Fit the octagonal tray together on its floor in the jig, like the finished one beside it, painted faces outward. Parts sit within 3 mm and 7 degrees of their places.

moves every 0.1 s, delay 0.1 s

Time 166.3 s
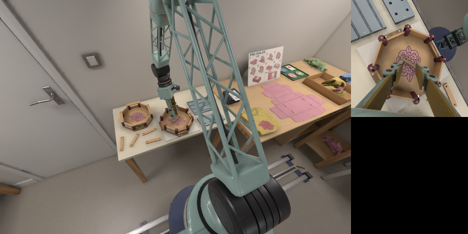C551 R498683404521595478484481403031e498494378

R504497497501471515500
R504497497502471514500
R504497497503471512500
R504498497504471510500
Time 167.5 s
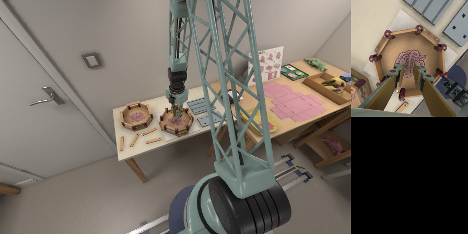C551 R501683402500600500577500436026e510485372

hold
R500500500
R499501500
R500508500
R500515500
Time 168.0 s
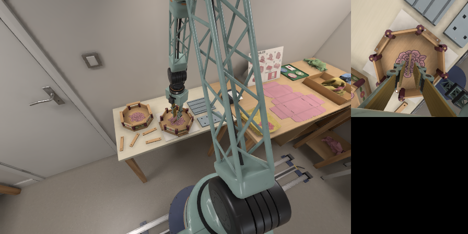C551 R501683402500600500577500436026e510486373

R500516500
R500511500
R500505500
hold
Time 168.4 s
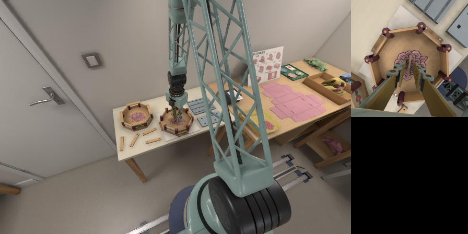C551 R501689402500600500577500436026e509490377

hold
R500500500500500500474
hold
hold
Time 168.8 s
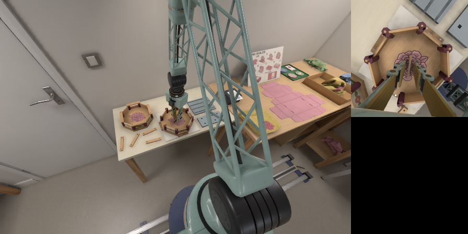C551 R501689402500600500577500436025e509490377

hold
hold
hold
hold
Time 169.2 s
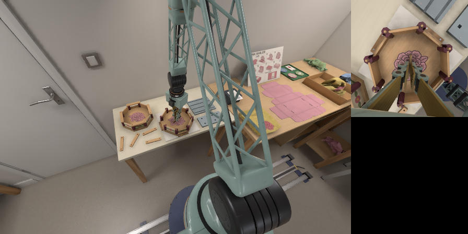C551 R501689402500600500577500436005e509489377

hold
R498488499500497500500
R493476497500492500500
R483470493500480500500
R474474490500468500500
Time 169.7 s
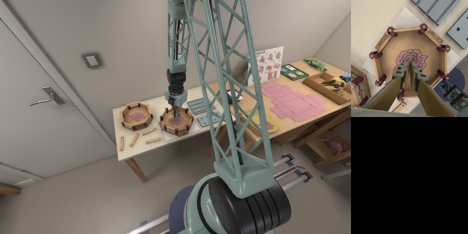C551 R497680400500600501588500452005e508483370

R470478488499462500500
R469480487499461500500
R469485487499462501500
R470488487499464501500
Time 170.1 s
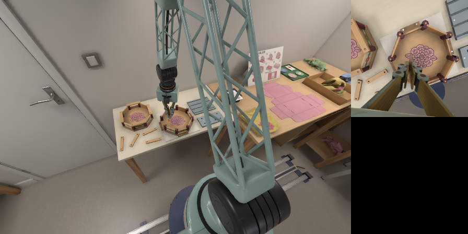C551 R486673395501600501600499499005e500477360

R475498490499470501500
R479509492499476501500
R487515495499485501500
R495514498500492501500
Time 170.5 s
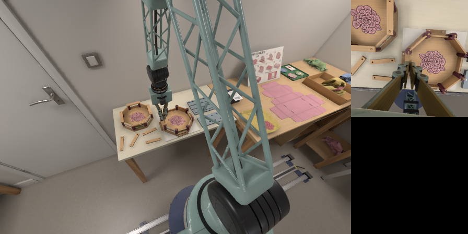C551 R477675392501600500594499534005e494479358

R500508500
hold
hold
R500500500500500500500
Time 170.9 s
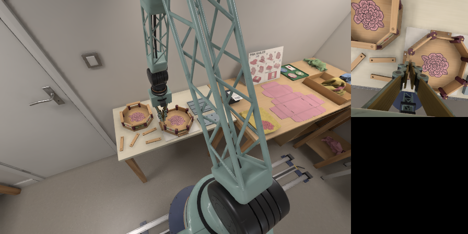C551 R477677392500600500593500536005e493480360

hold
hold
R500501501
R501503501500499500500
R501504501
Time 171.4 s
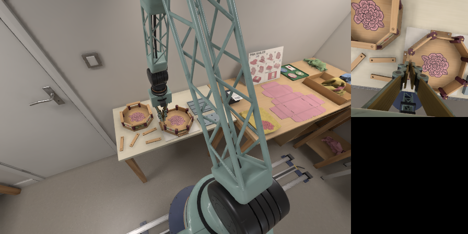C551 R477677392500600500593500536005e493480361

R500503500
R500503500
R500503500
hold
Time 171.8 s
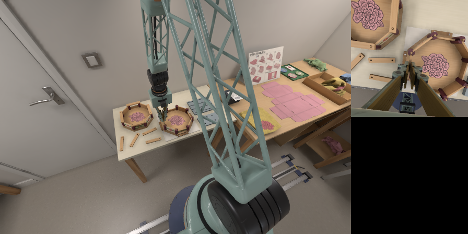C551 R477679392500600500593500537005e493482362

hold
R500500500
hold
R500501500
R500507500
R500514500
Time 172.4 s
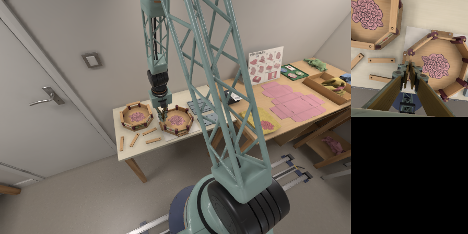C551 R477680392500600500593500537005e492482362

R500518500
R500517500
R499514500
R500512500
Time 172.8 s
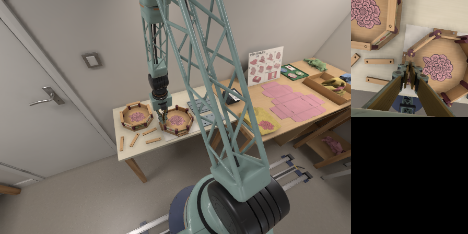C551 R477686392500600500593500537005e490488367

R500508499
R500505500
hold
hold
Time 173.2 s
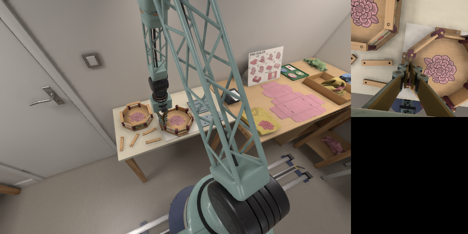C551 R477689392500600500593500537005e489490369

R500501500500500500514
hold
hold
hold
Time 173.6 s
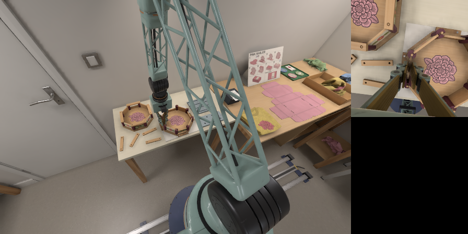C551 R477690392500600500593500537020e489490369

R500500500
hold
hold
R500486500
R499471498500499500505
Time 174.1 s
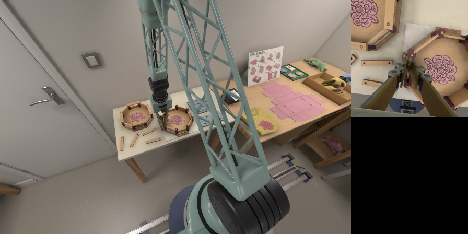C551 R477688392500600500593500537020e490488367

R495462490500489500500
R490467480500478500512
R486481472500470500500
R484493468499465500508
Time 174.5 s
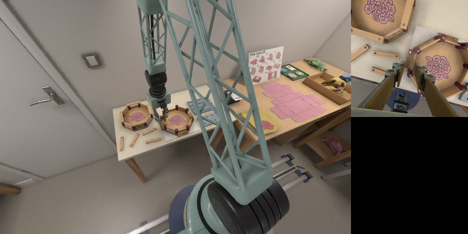C551 R473675384500600501577500564035e490477355

R483504469499462499500
R484507471499462499500
R486510471499463500500
R486512473499464500500
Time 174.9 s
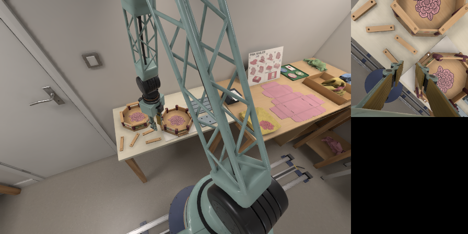C551 R467677373501600501539499592040e482478350

R487515473499464500500
R487518475499466500500
R490522481499470501500
R493523486499475501500
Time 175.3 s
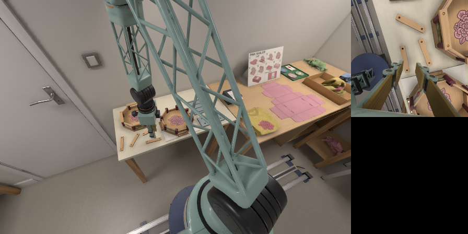C551 R462684363500600501491499600040e472483350

R497522491499481500500
R499519494499487500500
R500511497500493500500
hold
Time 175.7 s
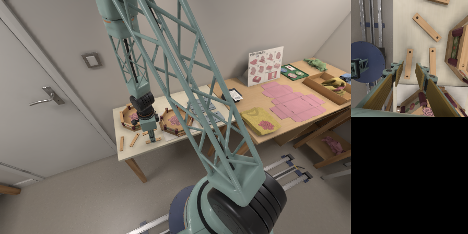C551 R461691361500600500470501596040e467489353

hold
R500501500
hold
hold
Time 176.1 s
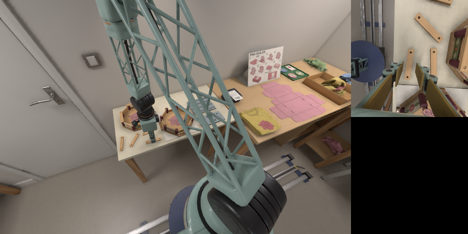C551 R461692361500600500471500596040e467489354

R500506500
R501512499
R500514499
R500510499
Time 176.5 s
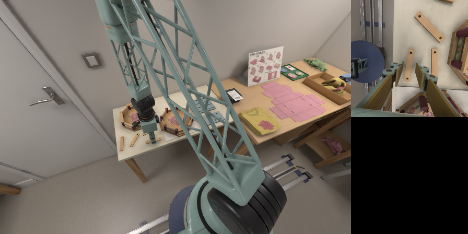C551 R461696360500600500471500596040e465493356

hold
hold
hold
R500501500500500500460
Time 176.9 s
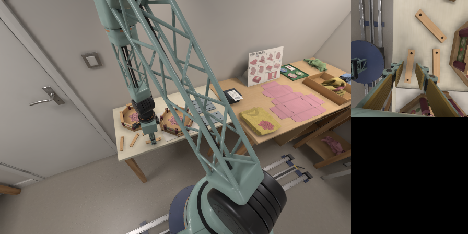C551 R461696360500600500471500596040e464494357

hold
hold
hold
hold
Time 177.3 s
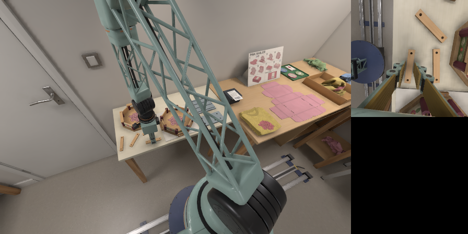C551 R461697360500600500471500596019e464494357

hold
hold
hold
R501488500
R503476501
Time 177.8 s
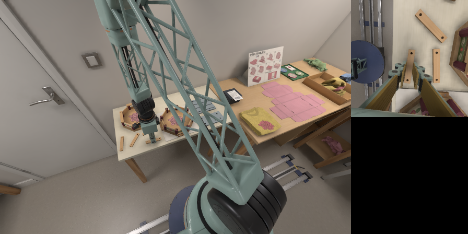C551 R461695360500600500471500596019e465493356

R511464503500499500500
R520462507
R532466511500498500500
R541474513
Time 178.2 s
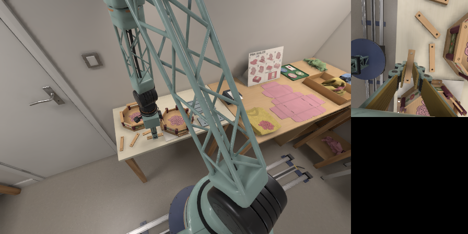C551 R468681363499600501469499595019e478479350

R547484516499498499500
R550489516499498499500
R551493517499498499500
R550494517
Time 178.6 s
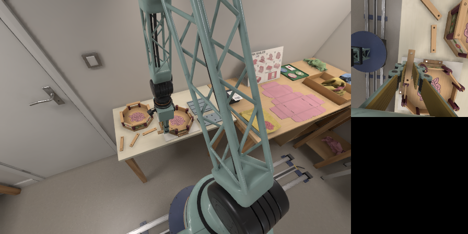C551 R488676369499600500467499594019e496474354

R547495517500498499500
R544498515500497499500
R537501513
R530502511
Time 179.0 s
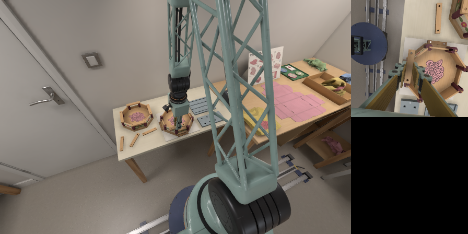C551 R506675375499600500465500594019e511473359

R518506507
R509508503
R502507502
hold
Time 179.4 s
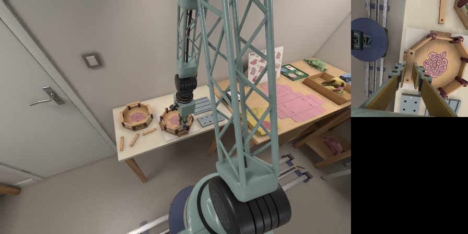C551 R511677377500600500464500593019e515475363

hold
hold
R500501500500499500500
R500502500
R500503500
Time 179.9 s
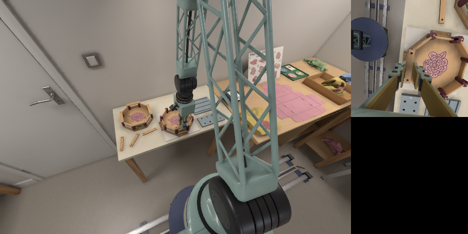C551 R511677377500600500463500593019e515476363

R500503500
R500504500
R500505500
R500506500
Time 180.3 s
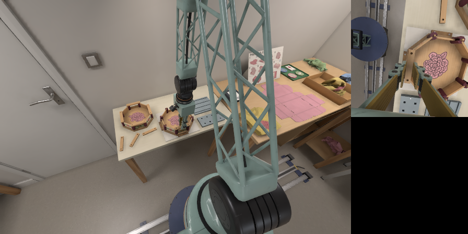C551 R511679377500600500463500593019e514477365

R500505500
R500503500
hold
hold
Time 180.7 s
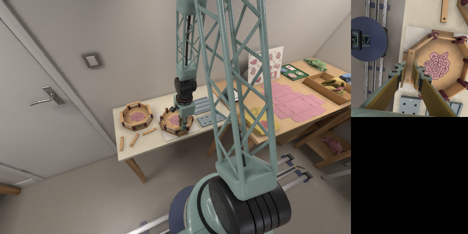C551 R511681377500600500463500593019e514478366

hold
R500500500500500500515
hold
hold
hold
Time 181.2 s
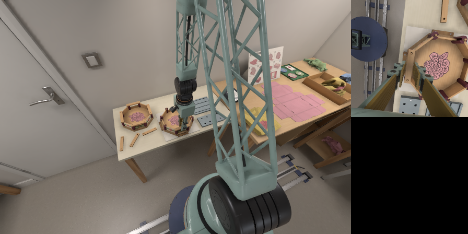C551 R511681377500600500463500593034e514478366

hold
hold
R492488498500497500500
R480478496500494500500
R463480493500490500503
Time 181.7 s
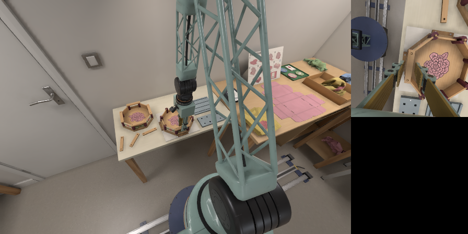C551 R509678376500600500461500592034e512474361

R450492492500487500504
R442503490499484500500
R441506489500483500500
R441509490500482501500
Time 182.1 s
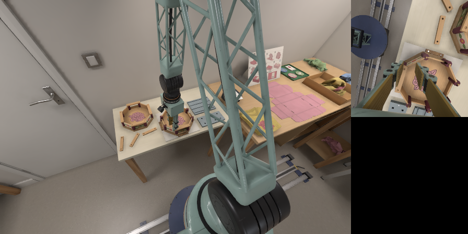C551 R489674373501600500444500583038e495474354

R441509489499481502500
R441509488499481502500
R440510489500481502500
R440509489500481502500
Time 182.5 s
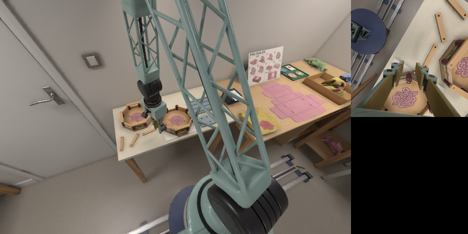C551 R465678369502600500425501566038e477479348

R441509489499482502500
R442511489499483502500
R444514489499484502500
R452517491500487502500
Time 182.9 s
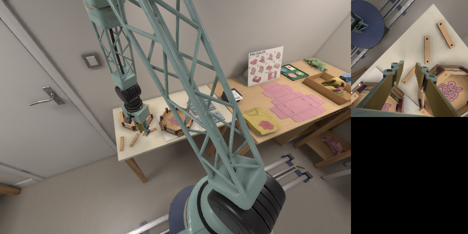C551 R439682364502600500409502542038e461484342

R462520493500490503500
R476520495500493503500
R488518497499496502500
R495512499499498502500
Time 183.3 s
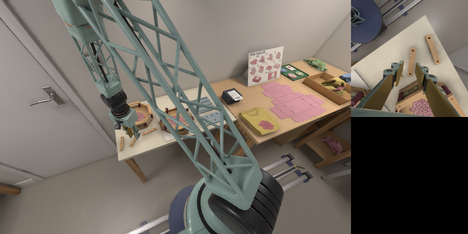C551 R429689362502600500405501532038e451492341

hold
R500500500
hold
R499502501
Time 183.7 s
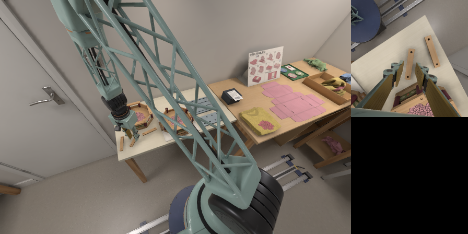C551 R428691362500600500405500531038e451493342

R500506500
R500511499
R500512499
R500510499
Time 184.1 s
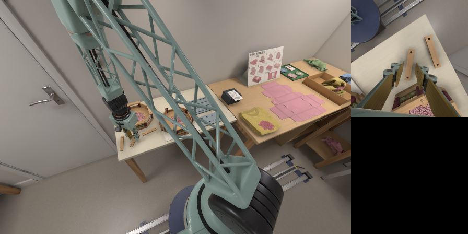C551 R428694362500600500405500531038e449496344

hold
hold
hold
R500500500501500500462
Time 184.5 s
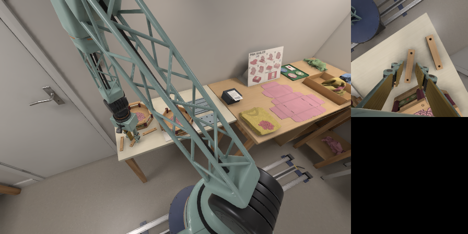C551 R428696362500600500405500531038e448497345

hold
hold
hold
hold
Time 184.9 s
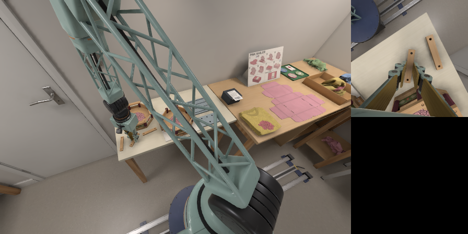C551 R428696362500600500405500531019e448497344

hold
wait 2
R500488500
R502474502500502500500
R508460507500505500500
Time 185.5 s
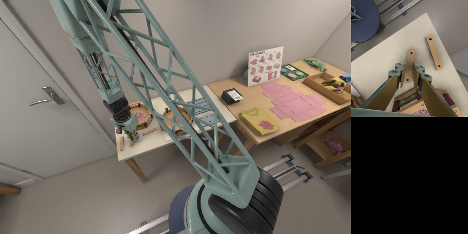C551 R428693362500600501405500531019e451493342

R515458514499509500500
R525463524499512500500
R532473532499513499500
R537485538499514499500
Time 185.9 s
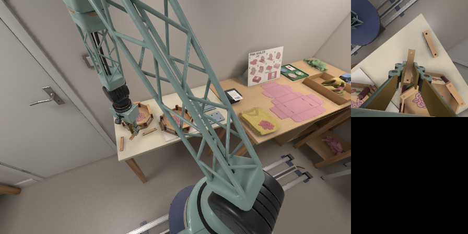C551 R435677369499600500410499544019e466481342

R540492540500516499500
R541497540501516499500
R541499540501517498500
R541499541501517498500
